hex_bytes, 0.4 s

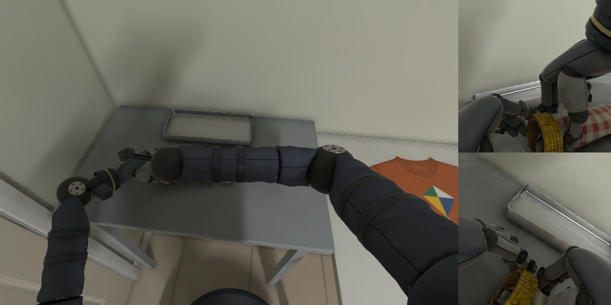R -140 555 365, -12 99 2, 14 0 99, 12, tips 13 28 125, 24 54 126, 6 55 126, -10 43 56, -22 42 51. L -182 554 357, 68 73 13, -25 39 -89, 50, tips 21 -24 127, 25 -95 127, 2 -85 129, -13 -91 121, -28 -92 108. Base. Camera 583, 0 79 62, 100 0 0

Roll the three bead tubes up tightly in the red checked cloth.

80080080080080080088579A5DF81D8208E98407F28AE828800800800800800800800800800800800800A16800800800800800800800800800800800800800800800800800800
